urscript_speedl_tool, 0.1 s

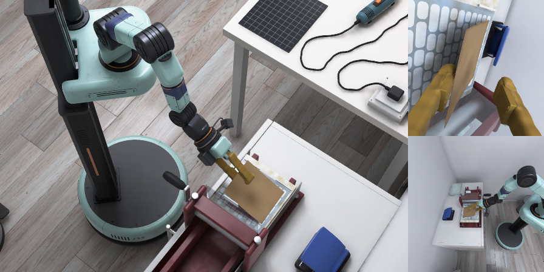R 85 1396 627, 65 59 -49, 47 -81 -36, 41. Camera 2344, -1 88 47, 100 1 0

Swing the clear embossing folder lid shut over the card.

speedl(in_tool([0.000, 0.000, 0.000, 0.00, 0.00, 0.00]), a=5)
rq_move(47)
